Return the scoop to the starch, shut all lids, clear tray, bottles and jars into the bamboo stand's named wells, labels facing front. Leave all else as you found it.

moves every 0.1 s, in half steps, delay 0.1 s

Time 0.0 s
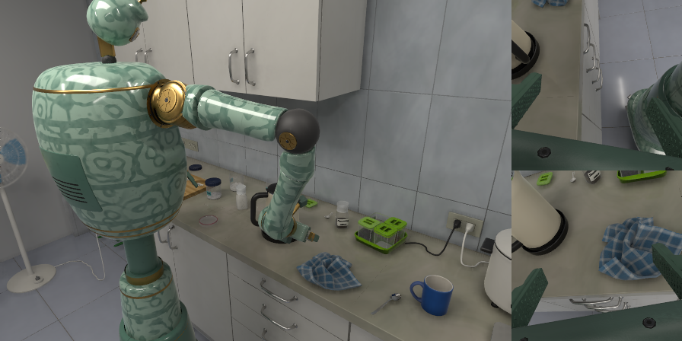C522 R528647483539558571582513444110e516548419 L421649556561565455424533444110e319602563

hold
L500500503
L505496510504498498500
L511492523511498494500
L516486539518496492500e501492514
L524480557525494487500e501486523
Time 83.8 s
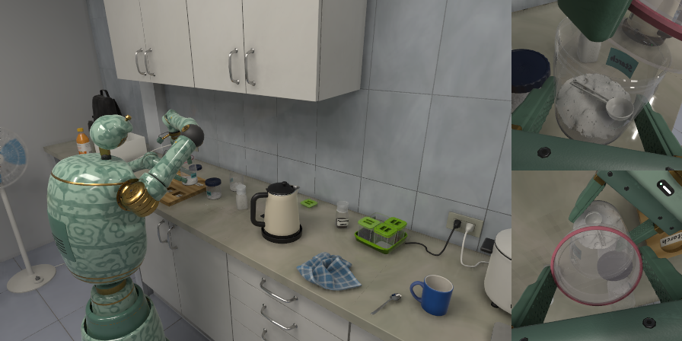C522 R407644644516598512440500580085e433593574 L410667645590539479478500403076e294669674

R506518500
R504510501499500501500
R506506505497500503500
R506506505493500510500
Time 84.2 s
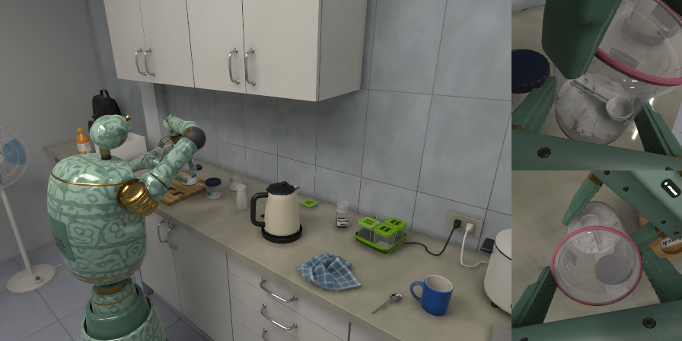C522 R408647644515598512440500580085e434595574 L410667644590539480478500403076e294669674

R504508504488500516500
R503508503486500519500
R500510500486500519500
R500510497491500513500
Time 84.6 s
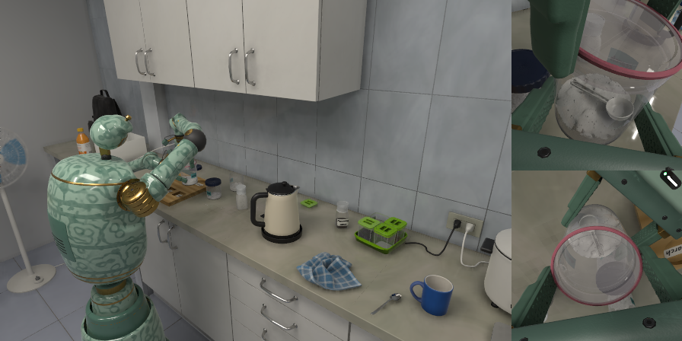C522 R409649646504600503440500580085e434599577 L410668645590539480478500403076e294669674

R498508496
hold
hold
hold
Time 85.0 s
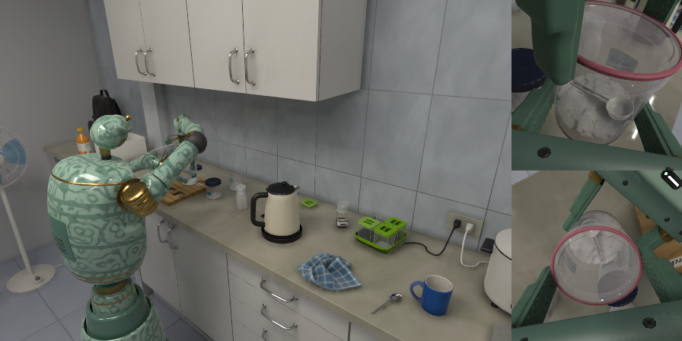C522 R409651645500600501440499580085e434600577 L410668644590539479478500403076e294669674

hold
hold
hold
R499504499
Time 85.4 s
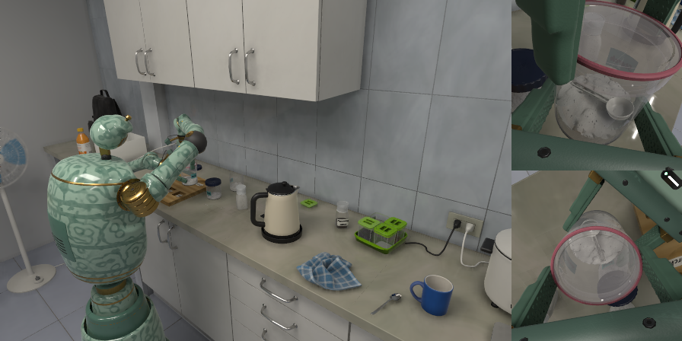C522 R409651645500600501440499580085e434600577 L410668644590539480478500403076e294669674

R499506499500506500500
R499506499500542500500
R499504499500582500500
R499504499500600500500
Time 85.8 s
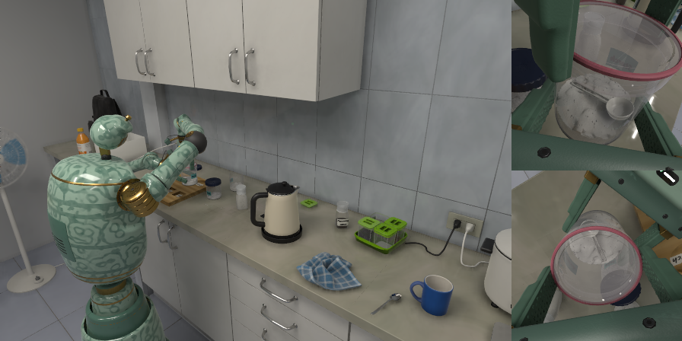C522 R409651645500600500457500590085e434600577 L410668644590539479477500403076e294668674

R499504499500606500500
R499504499500606500500
R499504499501604499500
R499504499501604499500
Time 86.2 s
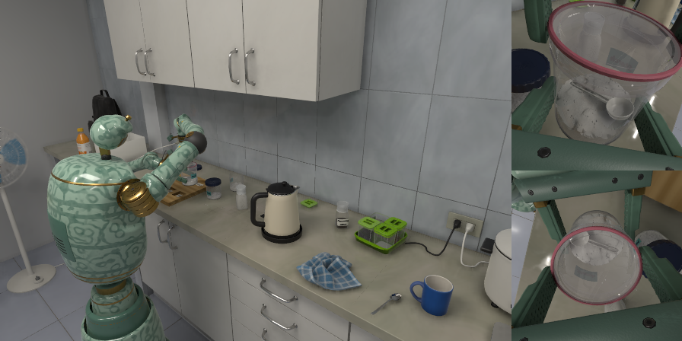C522 R409651645500600500532500595085e434600578 L410668644590540480477501403076e295668674

R497504500503606500500
R499504499503606500500
R500504500501604499500
R500504500501604499500
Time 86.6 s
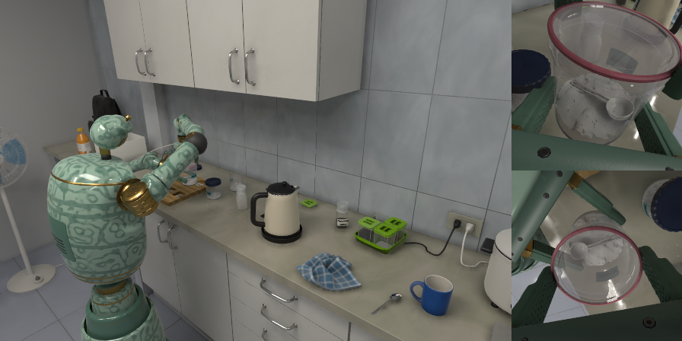C522 R409651645500600499588501547085e434601578 L410668644590539480477502403076e294669674

R499504499503606497500
R499504499503606497500
R499502499501606499500e507516504
R500502500501608499500
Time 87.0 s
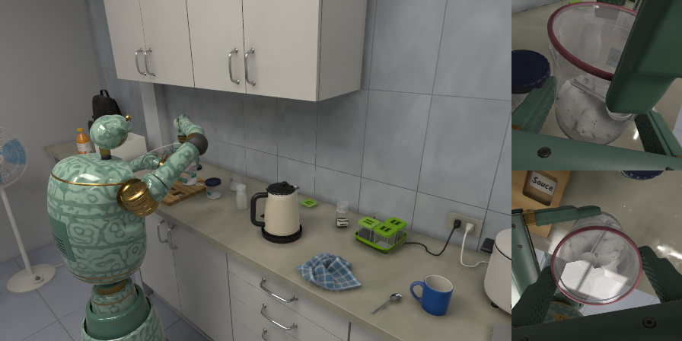C522 R409651645500600500598500483085e435602578 L410668644590539480477502403076e294669674

R500504500500606497500
R499502499500606497500
R499502499500606497500
R499504499501604499500
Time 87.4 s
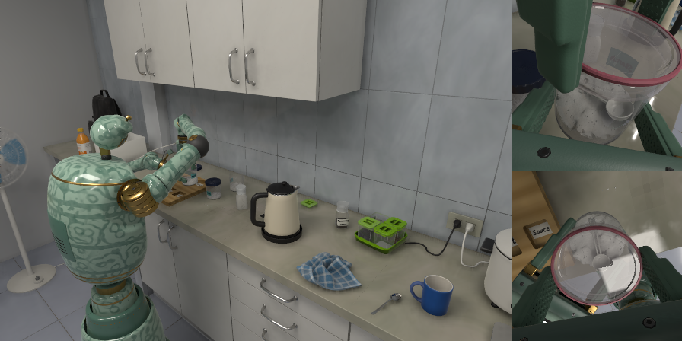C522 R409651645500600500550500413085e436605579 L410667644590539479477501403076e294669674

R500504497500606500500
R500502497499606499500
R499502499499606499500
R499502499499606499500
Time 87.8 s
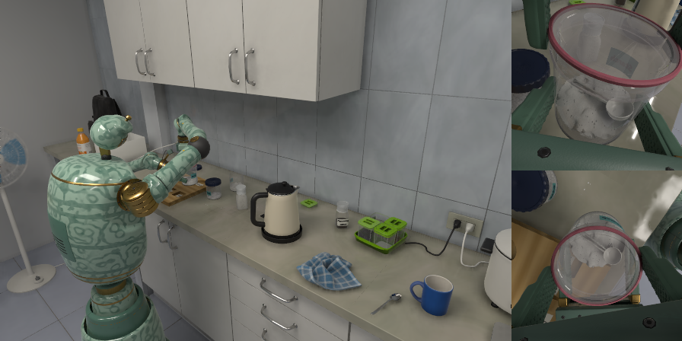C522 R409651645500600500477500403085e436607579 L410668644590539479477500403076e294669674

R499502499500606500500
R499502499500606500500
R499500499500602500500
R500500500500570500500
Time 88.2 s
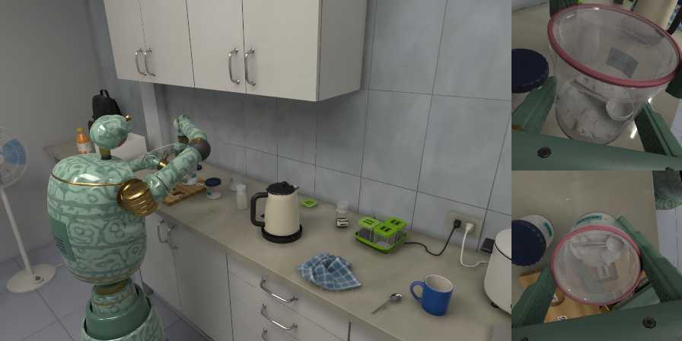C522 R409651645500600500418500443085e437608579 L410668644589539477475500403077e294668674

L500498503501492499490
L499498501503492500490
L496498502503492500490
R503500500 L496498502
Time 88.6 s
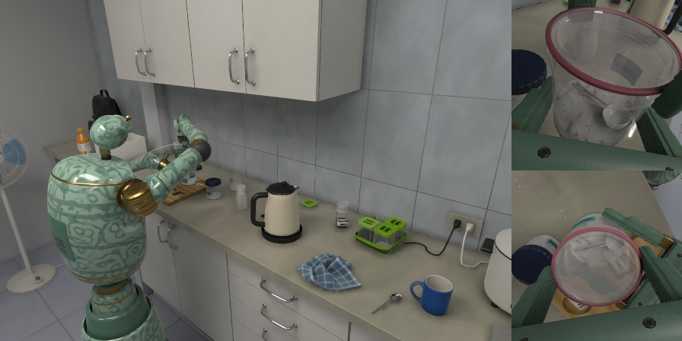C522 R409651645499600500409499459085e437609579 L410668644589539476474499403078e295668674

R503500500500510497500
R504500501
hold
hold
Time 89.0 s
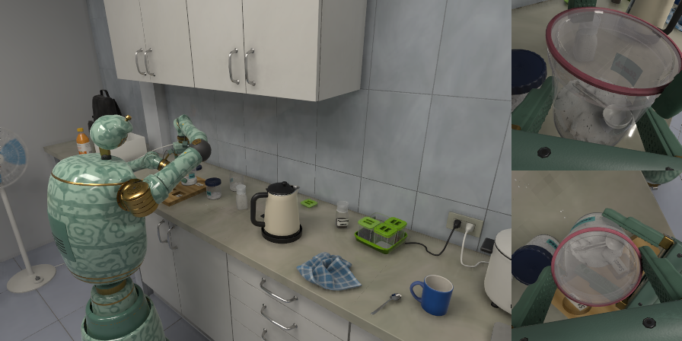C522 R409651645499600500409499459085e437609579 L410668644589539476474499403077e295668674

hold
hold
hold
hold
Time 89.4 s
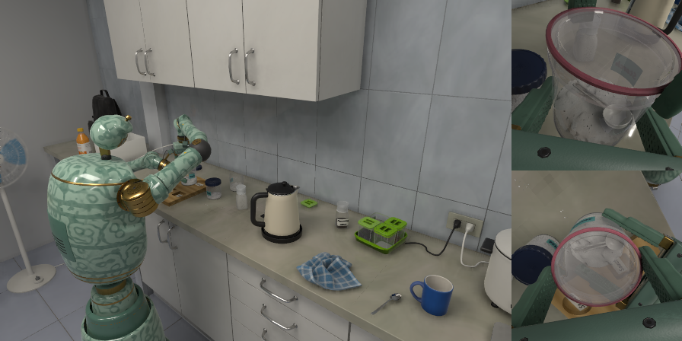C522 R409651645499600500409499459085e437609579 L410668644589539476474499403077e295668674

hold
hold
hold
hold
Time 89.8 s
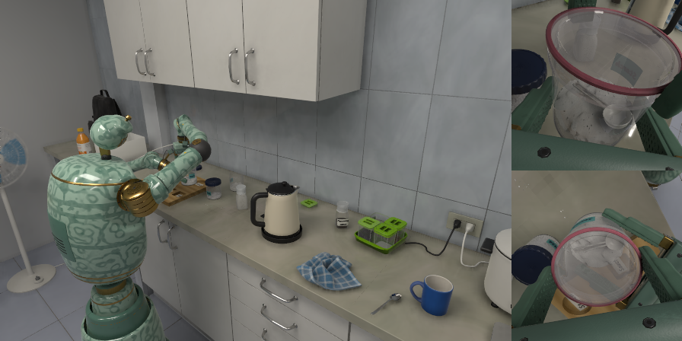C522 R409651645499600500409499459085e437609579 L410668644589539476474499403077e295668674

hold
hold
hold
hold
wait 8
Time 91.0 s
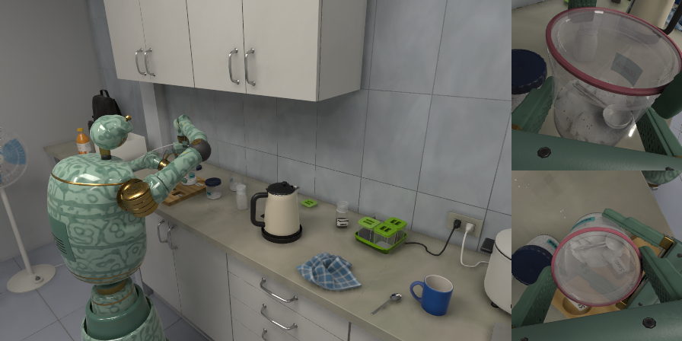C522 R409651645499600500409499459085e437609579 L410668644589540476475499403077e295668674

hold
hold
hold
hold
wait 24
